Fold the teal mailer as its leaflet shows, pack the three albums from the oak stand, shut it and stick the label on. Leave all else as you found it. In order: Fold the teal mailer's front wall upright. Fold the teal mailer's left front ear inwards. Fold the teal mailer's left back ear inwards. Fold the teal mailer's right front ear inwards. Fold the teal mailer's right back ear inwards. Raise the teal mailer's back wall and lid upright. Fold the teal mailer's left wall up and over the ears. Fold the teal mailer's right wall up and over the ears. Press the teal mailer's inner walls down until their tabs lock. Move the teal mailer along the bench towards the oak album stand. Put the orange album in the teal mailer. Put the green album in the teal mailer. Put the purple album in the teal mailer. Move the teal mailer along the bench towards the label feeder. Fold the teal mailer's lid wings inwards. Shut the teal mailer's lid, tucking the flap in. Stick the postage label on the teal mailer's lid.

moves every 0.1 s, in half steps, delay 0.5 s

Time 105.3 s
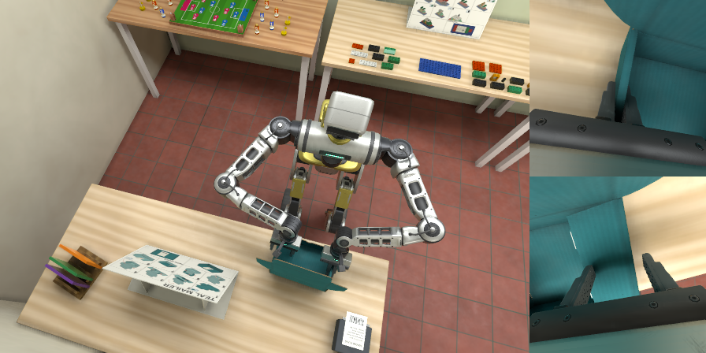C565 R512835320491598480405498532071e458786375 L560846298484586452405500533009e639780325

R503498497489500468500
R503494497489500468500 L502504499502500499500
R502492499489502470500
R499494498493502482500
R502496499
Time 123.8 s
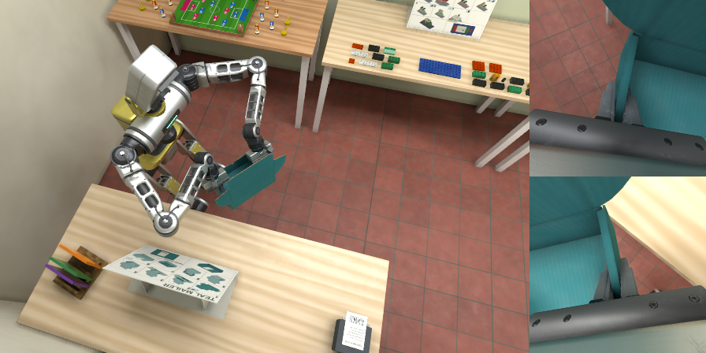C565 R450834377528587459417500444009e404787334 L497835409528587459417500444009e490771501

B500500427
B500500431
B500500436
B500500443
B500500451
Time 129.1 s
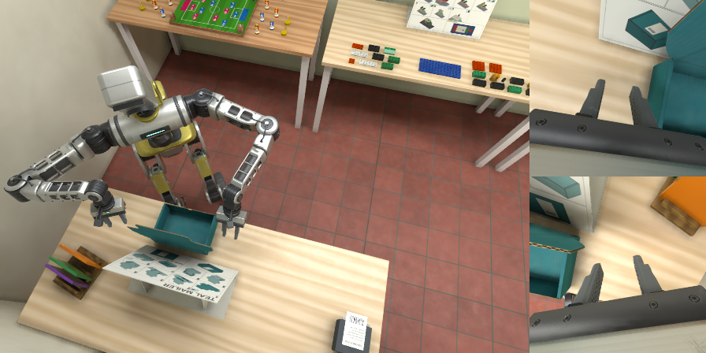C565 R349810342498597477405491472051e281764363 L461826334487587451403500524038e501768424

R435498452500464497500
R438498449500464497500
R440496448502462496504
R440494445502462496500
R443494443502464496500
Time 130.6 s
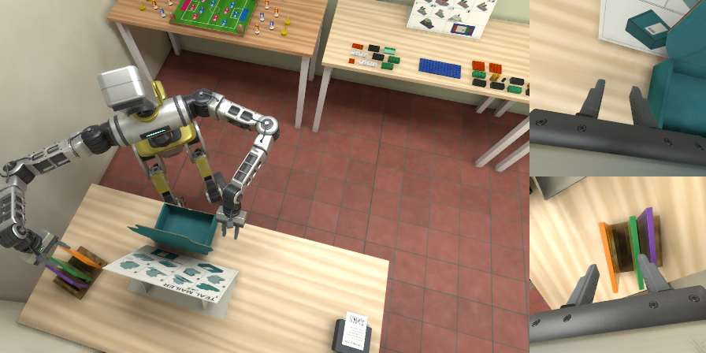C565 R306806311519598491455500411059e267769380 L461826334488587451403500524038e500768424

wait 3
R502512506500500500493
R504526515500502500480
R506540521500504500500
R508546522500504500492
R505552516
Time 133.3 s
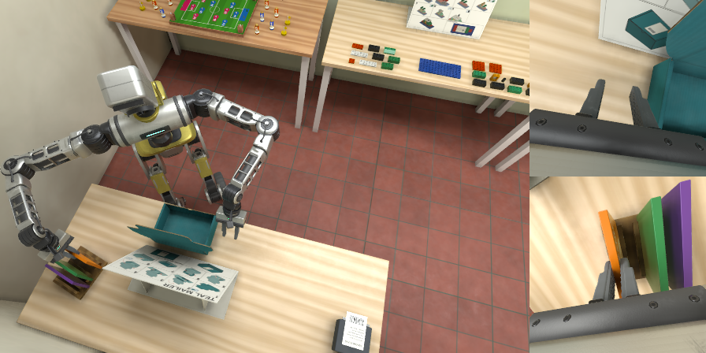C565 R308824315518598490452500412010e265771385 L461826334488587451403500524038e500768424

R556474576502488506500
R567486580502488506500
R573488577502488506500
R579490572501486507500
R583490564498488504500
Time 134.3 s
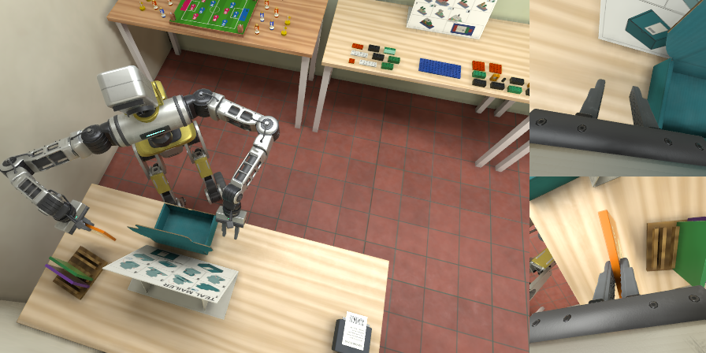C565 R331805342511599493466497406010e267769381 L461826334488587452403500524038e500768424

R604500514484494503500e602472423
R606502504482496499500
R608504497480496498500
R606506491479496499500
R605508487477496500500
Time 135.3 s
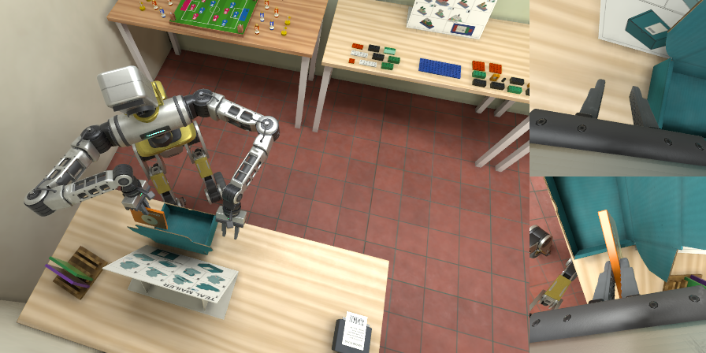C565 R384804352508595471479473406010e311758347 L460826334488587452403500524038e500768424

hold
R499498498499500498500
R499498498
hold
R499502498
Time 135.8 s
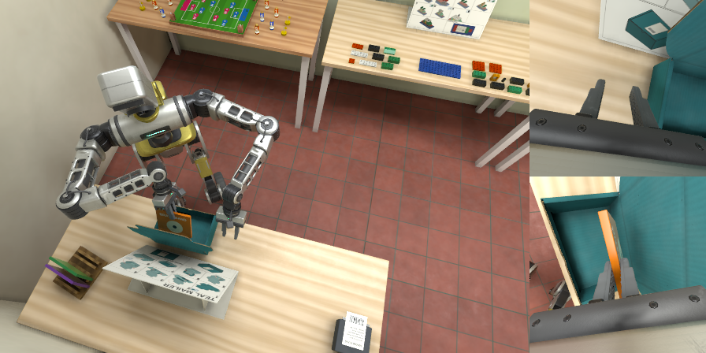C565 R409806347509587451480454414010e339756344 L461826334488587452403500524038e500768424

R497518497
R497536493498500501500e502510499
R497554490496500501500
R497564487496500501500
R496570485
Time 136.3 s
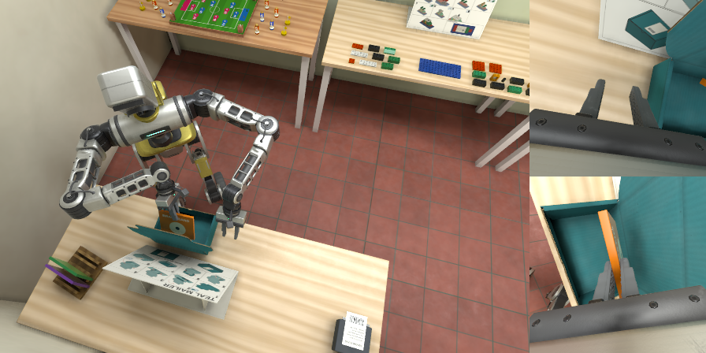C565 R410806347510586451479453414010e339757344 L461826334488587452403500524038e500768424

R496566485497500500500
R497550490
R499530493500500500508
R499514496
hold
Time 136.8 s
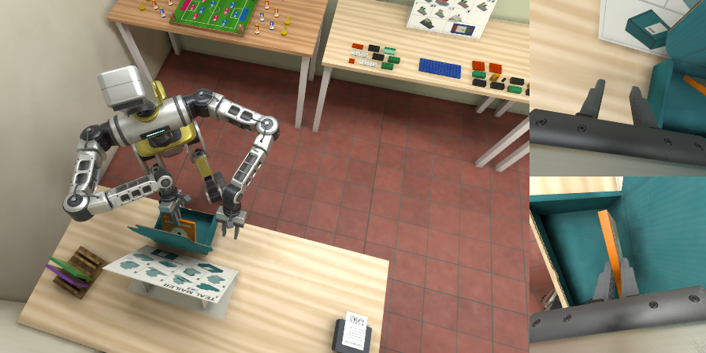C565 R409819344509585449480451415010e339761343 L461826334488587451403500524038e501768424

hold
R500500500500500500536
R499504498507502502500
R499510498513504503524
R501524507517504505500
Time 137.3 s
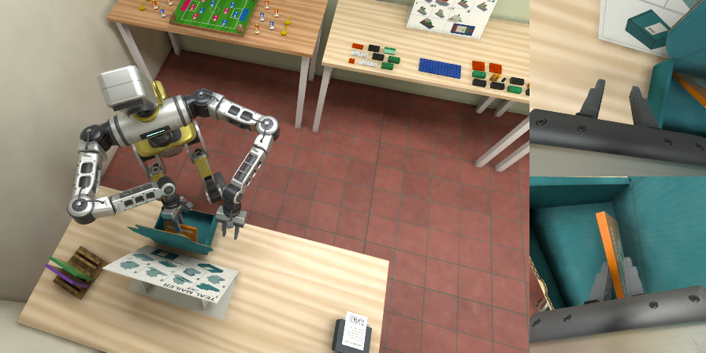C565 R409829342509585448480450416018e339768343 L461826334488587451403500524038e501768424

R501538517519504508500
R503550526519504508500
R504556527521504506500
R503554523519504505500
R502546519517504505500
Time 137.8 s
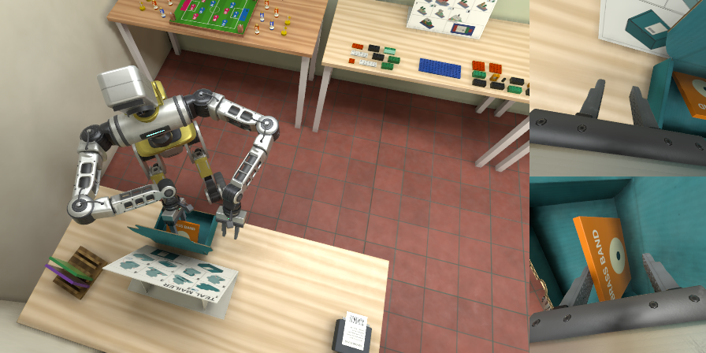C565 R408832342506589455479457412072e339769342 L460826334488587451403500524038e500768424

R500536516514502504500
R503524513514500501500
R502514512514500499500
R500506510513500497500
R501504507
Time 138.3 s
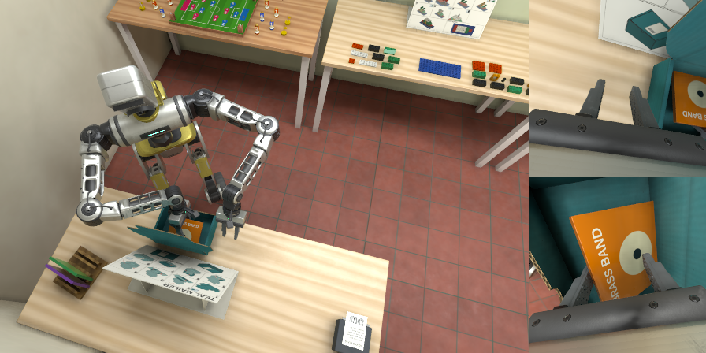C565 R409846348499596471477472407072e343778343 L460826334488587452403500524038e500768424

hold
hold
R500500500
R500496500500500500493
R501474502
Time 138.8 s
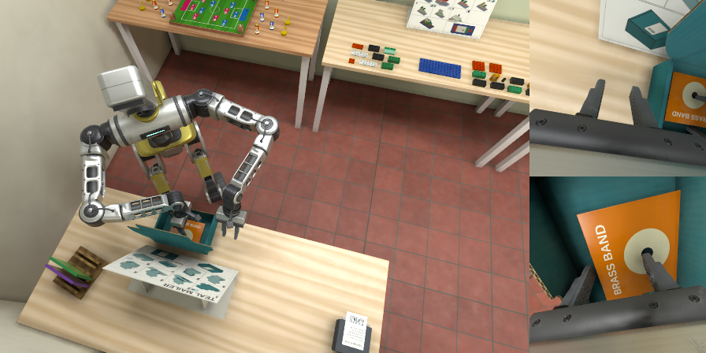C565 R409849351499598482477483404071e342781343 L460826334488587451403500524038e500768424

R501446502500500500482
R498420504
R489408506501500502495e488446494
R462420510503498500500
R433440513505496496500
R413458514506496495500
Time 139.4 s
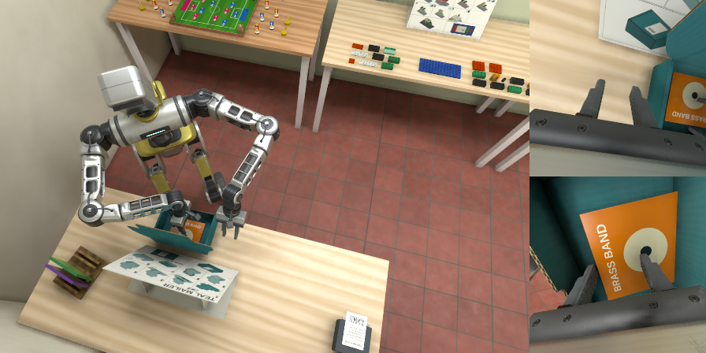C565 R410844352499598482477483404054e341778343 L461826334488587452403500524038e501768424

R402470512506496498497
R401476508506498498500
R399478502506498498500
R400478494504500499500
R400476488503502497496
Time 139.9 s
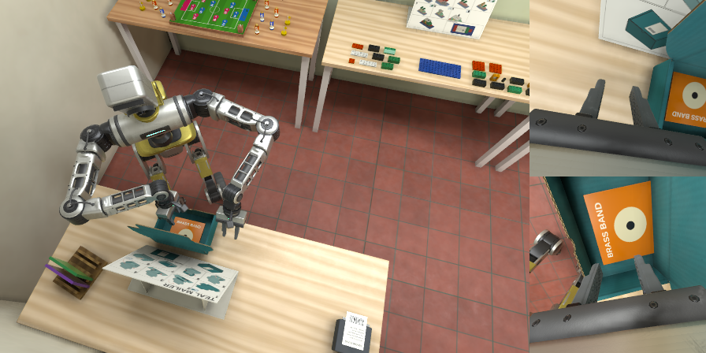C565 R399825354502599485479485403049e332769342 L461826334488587451403500524038e501768424

R403476478
R404478470502504499500
R407482462502506499500
R409482455502508499496
R412484448500510500500
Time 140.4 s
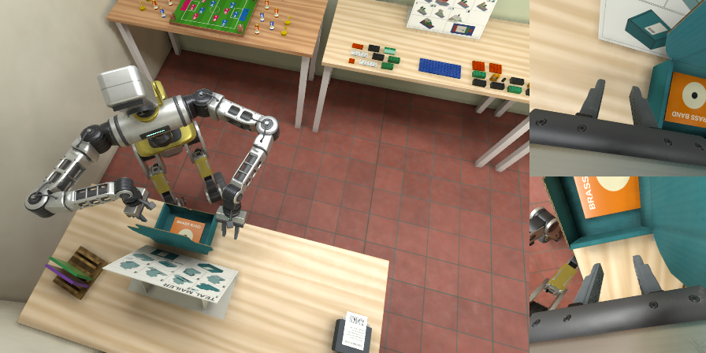C565 R370818354505599489480490403042e295767352 L461826334487587451403500524038e501768424

R415488443499510498500
R418492437500510497500
R422492432500512497496
R425494430499512496500
R426498428501512494500
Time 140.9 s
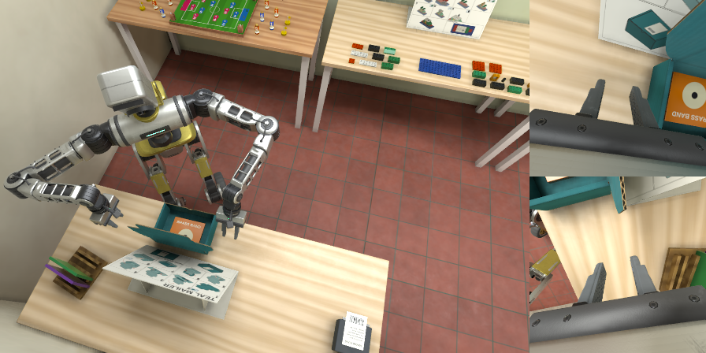C565 R344812344506599490474492404038e273769371 L460826334488587451403500524038e501768424

R428502427502512493500
R430504426501512492497
R431506425501512492500
R434506428501512492500
R446506436501510492500
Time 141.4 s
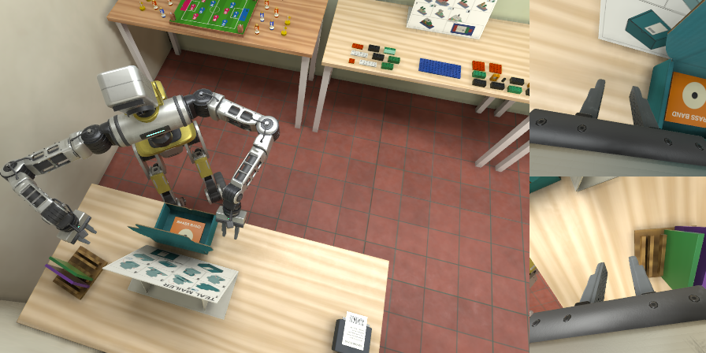C565 R322811326510599490463494407034e267770381 L461826334488587451403500524038e501768424

R460506450501506494500
R479504474
R495500491499502498500
hold
hold
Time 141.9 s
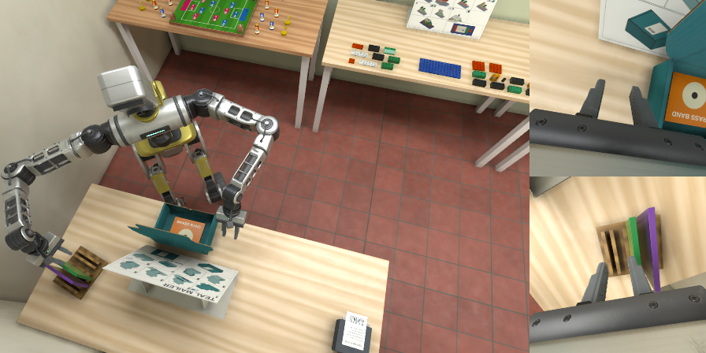C565 R305812308516598491454499411031e268770379 L460826334488587451403500524038e501768424

R500514500500502500489
R498528501500504500500
R498538501
R501544502
R501540502
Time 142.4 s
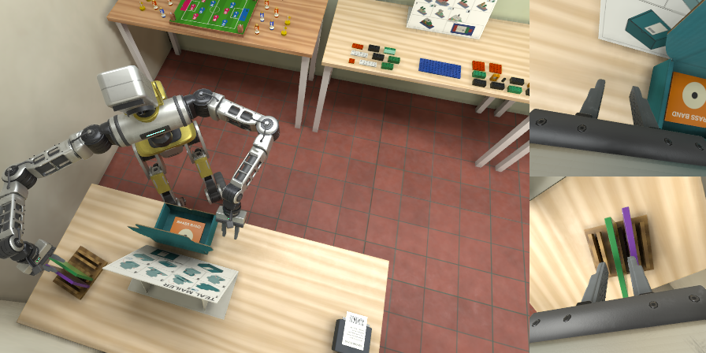C565 R301812303519598490452500412031e270770376 L461826334488587451403500524038e500768424

R501548502506500501482
R500550500
R499538498504500499500
hold
R499516498501500502497
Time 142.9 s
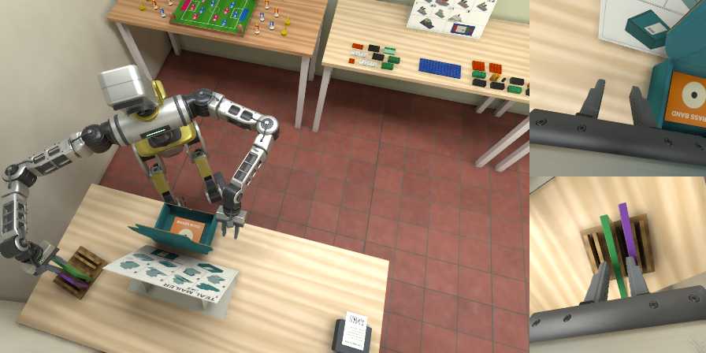C565 R301818303518598487450498413019e269771377 L461826334487586451403500524038e500768424

R499514498
hold
hold
hold
hold
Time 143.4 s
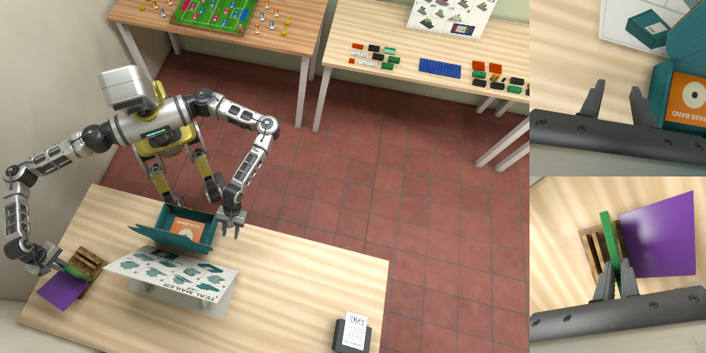C565 R301822303518598489451499413010e269772377 L461826334488586451403500524038e501768424

hold
R497488500
R500460503
R514432517503496500500
R527426540504490502500
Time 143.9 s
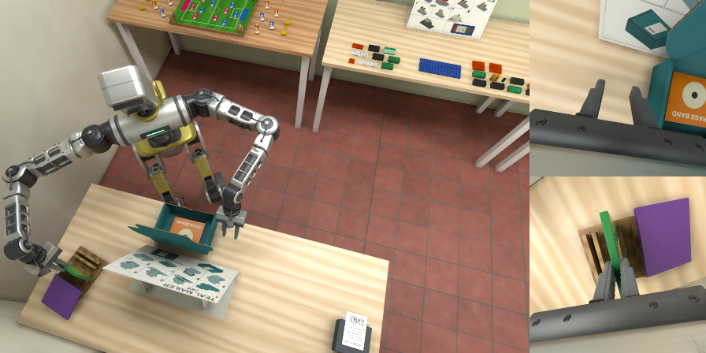C565 R301822303518598489451500413010e269772377 L461826334488586451403500524038e500768424

R543450566507484505500
R554476582509480505500
R562486586509480505500
R566490585507480505500
R571490581504480505500
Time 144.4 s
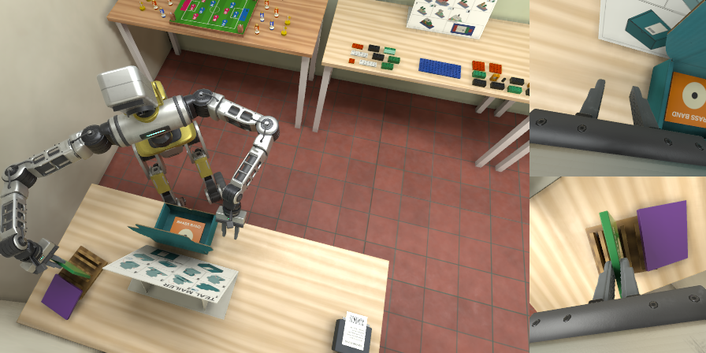C565 R304810307517598492454501411010e269770378 L461826334488587452403500524038e501768424

R575490576501480504500
R581490571497482503500
R584492566494484502500
R589492559491486502500e528492462
R593492551488486502500e537488447
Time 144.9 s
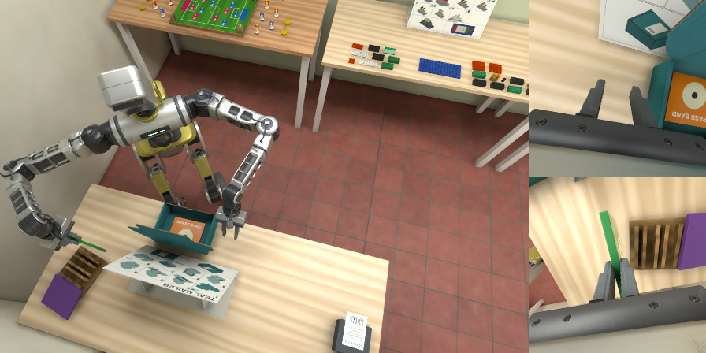C565 R319806328513599500469504405010e267770381 L461826334488587452403500524038e500768424

R596494543487488500500e555486435
R600496535484492500500e569486426
R603498525482496499500e582484423
R603498519480496498500e596480428
R604500511480498498500
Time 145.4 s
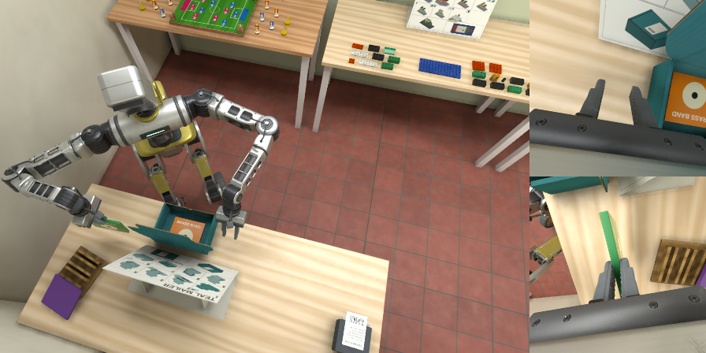C565 R341804345510599496484497401010e271769375 L460826334488587452403500524038e500768424

R605504502479502499500
R606506494477506498500
R608506490476506496500
R605508484476508496500
R602510479477510498500
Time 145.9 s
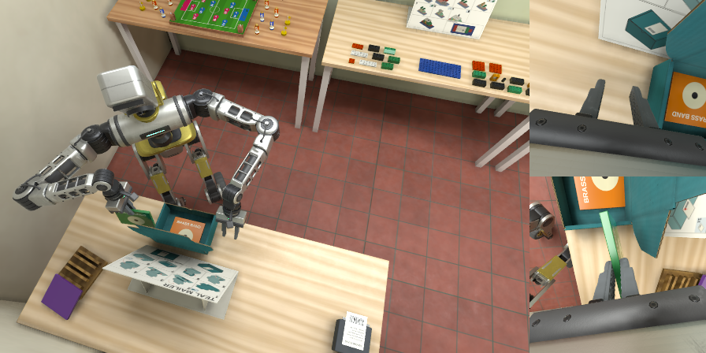C565 R369803353510597480490481402010e291765355 L460826334488587452403500524038e500768424

R586510479480508498500
R566508483485506497500
R535504489
hold
R499498498
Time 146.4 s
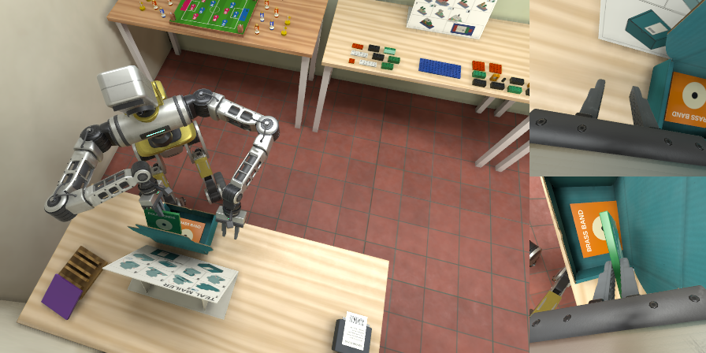C565 R401805350510590457483459410010e330761343 L461826334488587452403500524038e500768424

hold
hold
hold
R499512498497500500500
R499526496
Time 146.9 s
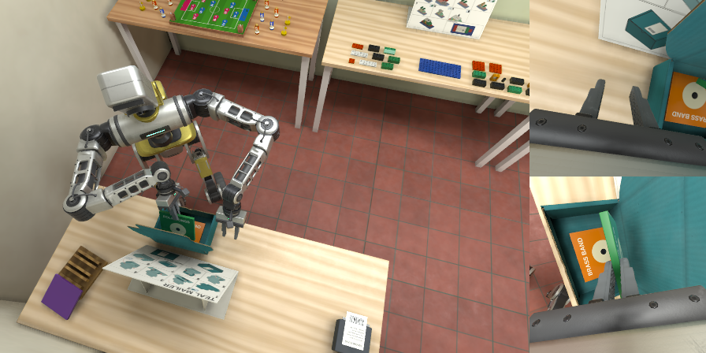C565 R410806347509587451480453414010e340761343 L460826334488587452403500524038e500768424

R498544491496500501500
R496556485
R496560485496500501500e499524498
R496558485e496522498
R497544490
R498528494500502500508
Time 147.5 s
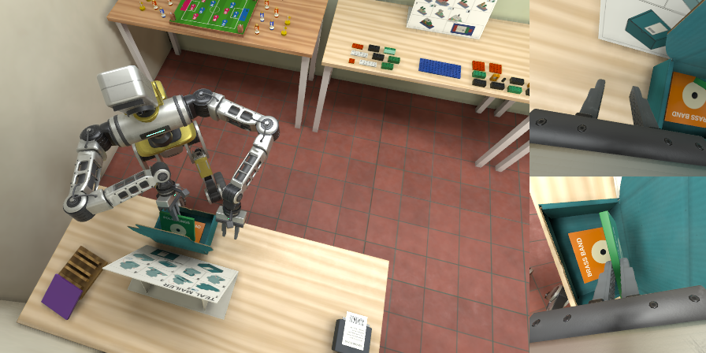C565 R410809347510586450480452414010e340762343 L461826334488587451403500524038e500768424

R499512498
hold
hold
R500502500501500502536
R499504498507500502500
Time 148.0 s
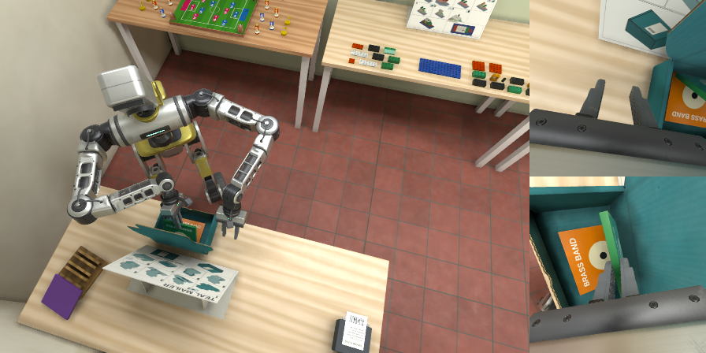C565 R409824343509585448480450416010e339769342 L461826334488587451403500524038e501768424

R499510498513502503524
R499524506517506505500
R503540516521506506500
R503552523521504506500
R503556526519504508500
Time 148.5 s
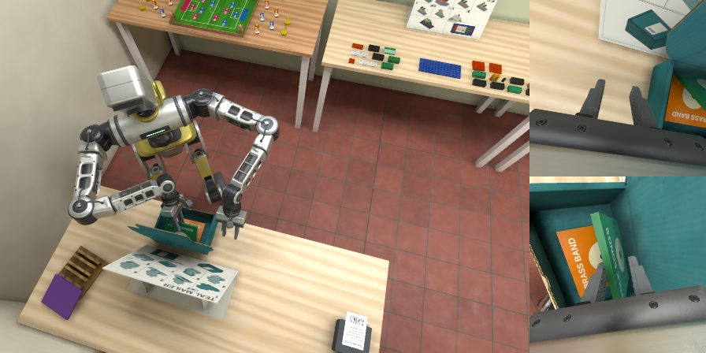C565 R409825343508585448480450416047e339770342 L461826334488587451403500524038e500768424

R503554523518504506500
R502546519517502505500
R501534514515502503500
R502524512514502501500
R503514510514500499500
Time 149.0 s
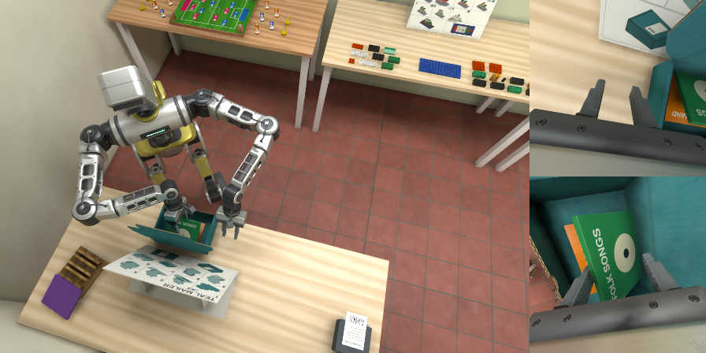C565 R409835346502593464478465409071e341776343 L461826334488587452403500524038e500768424

R502506509513500497500
R499500506
R500500503
hold
hold
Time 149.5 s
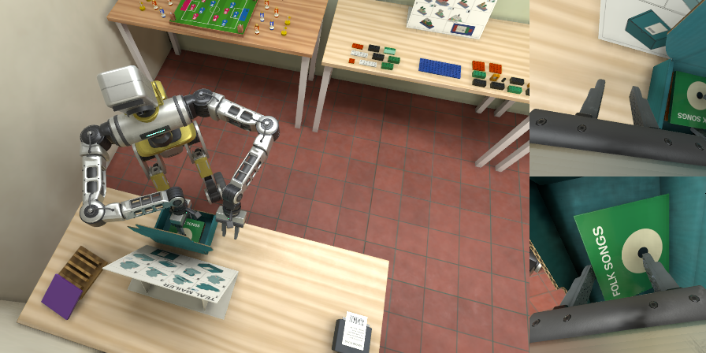C565 R410845351498597478477478405071e342782344 L461826334488587451403500524038e500768424

R501474502500500500492
R498442504500500500479
R487418506501500502500
R471412508503502500500
R442432514506504501500
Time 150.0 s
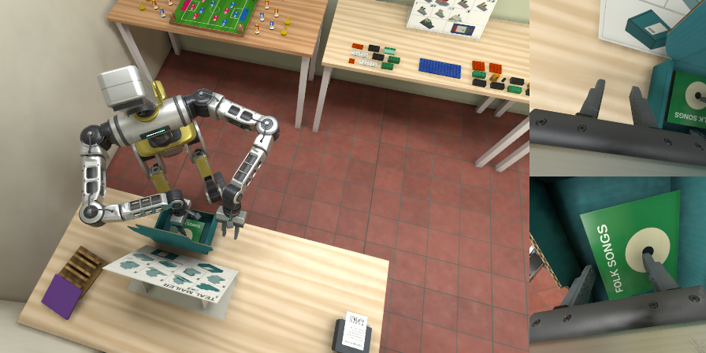C565 R410846352499598482477482404071e341783344 L460826334488587452403500524038e500768424

R413458516508506501500
R399472515508506501500
R395476513506506501497
R394476509506506501497e388486521
R394476503507506499500e386484534 Le499498498
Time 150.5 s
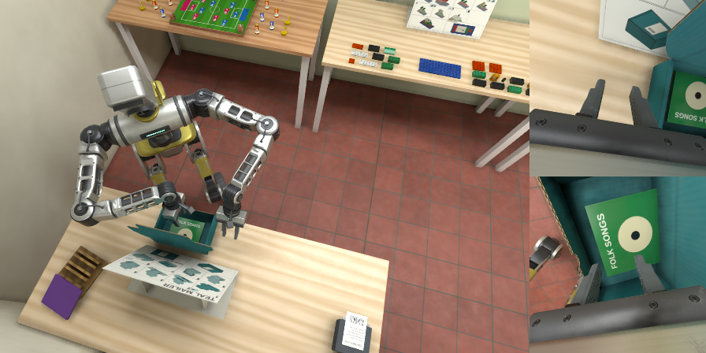C565 R405828354499599483476484404050e338775342 L461826334488587451403500524038e501768424

R395476495507506499500
R395476488506506501500
R397476478504506499500
R401478470502508499500
R405480459500508497500
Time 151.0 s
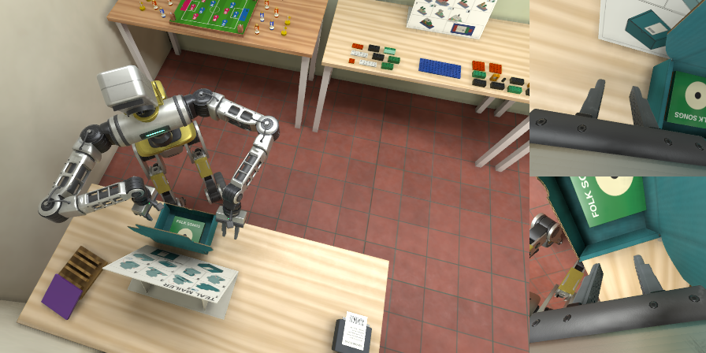C565 R378820357499599490471490405047e312771345 L461826334487587451403500524038e501768424

R410482449499506496500
R414486441499506496500
R419488432499506496500
R424492425498506494500
R429496421497506493497
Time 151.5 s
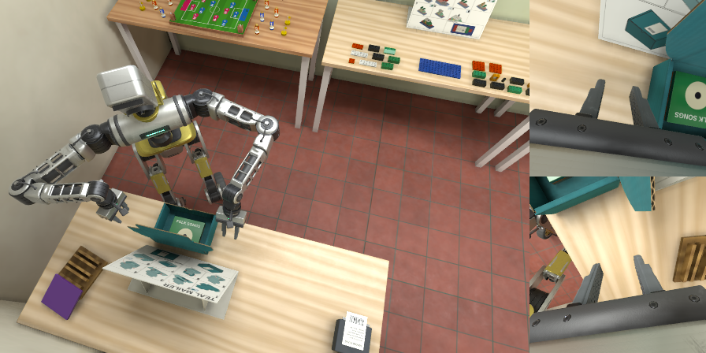C565 R350814352500600493465493407047e281769362 L460826334488587451403500524038e501768424

R433498418497506493500
R435500414497506493500
R437504412497506493500
R439506413498506491500
R439506413498506491500
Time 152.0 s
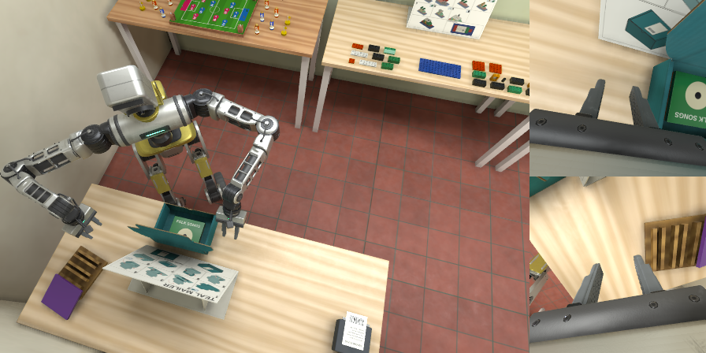C565 R325810332506599492458495409044e267770381 L461826334488587451403500524038e501768424

R444508414499506493500
R452510425499506493500
R463508442499504493500
R482504468
R497500490
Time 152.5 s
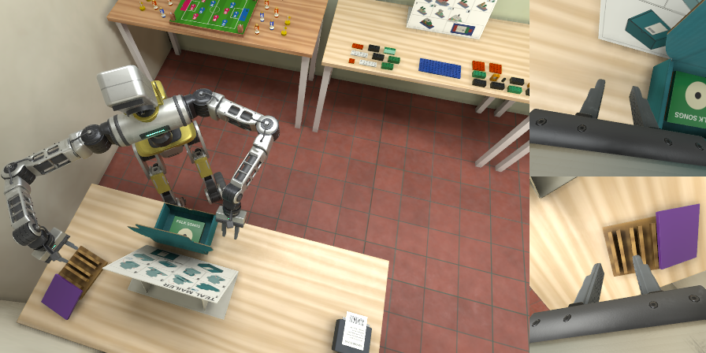C565 R307811308514599490453498412044e269770377 L461826334488587451403500524038e500768424

hold
hold
R505508496492502506500
R508516491486502511500
R511522488481502518500
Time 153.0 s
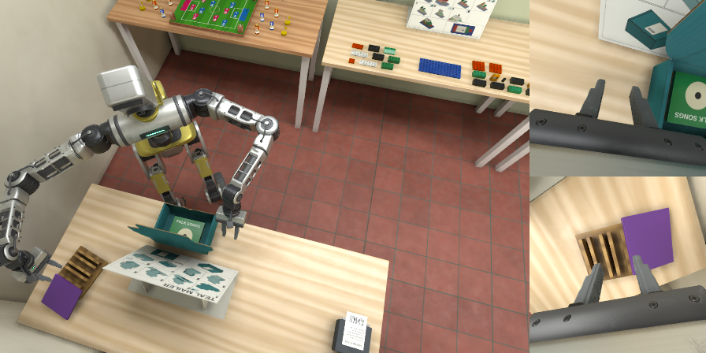C565 R299812296518598490450500413044e273771371 L460826334488587451403500524038e500768424

R513526487476504522503
R513526487474504521500
R511526486474504521500
R513526484474502521500
R514526486474502521500
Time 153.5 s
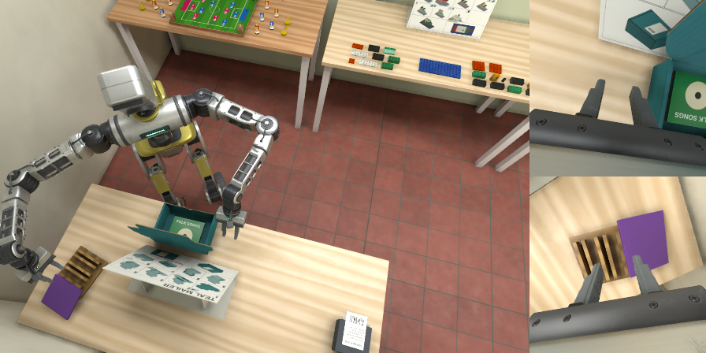C565 R300815295512598483450491414044e272771372 L460826334488587451403500524038e500768424

R514524486474504521500
R514524486475504520503e505502491
R514524486475502520500e509502485
R513522487474502521503
R513522487474504521500
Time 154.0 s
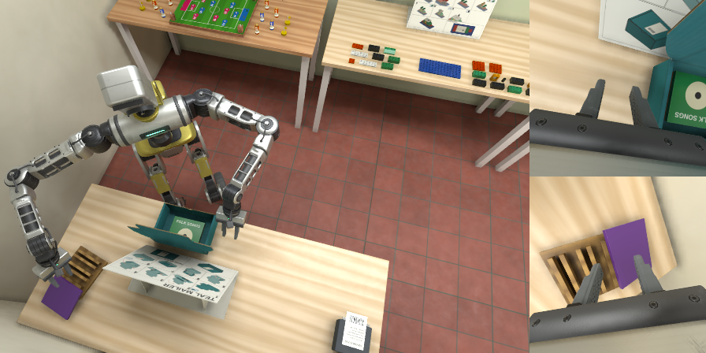C565 R304822291491591459452460422047e271773375 L461826334488587452403500524038e500768424

R513522487475504523500
R514522486475502523500
R516520487474502521500
R514516491477502519500
R509512492483502514503
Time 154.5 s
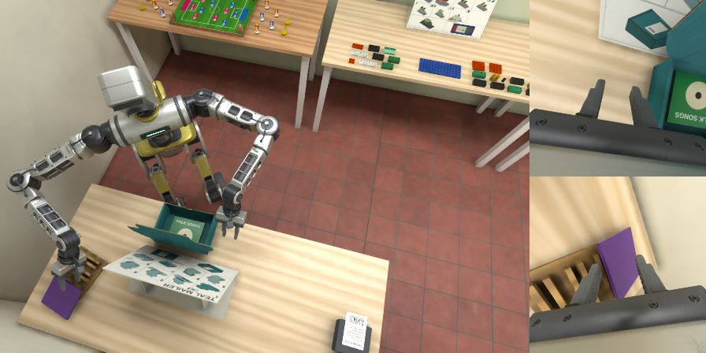C565 R307828287473575439461434436052e273774372 L461826334488587452403500524038e500768424

R505508496491502508500
hold
hold
hold
hold
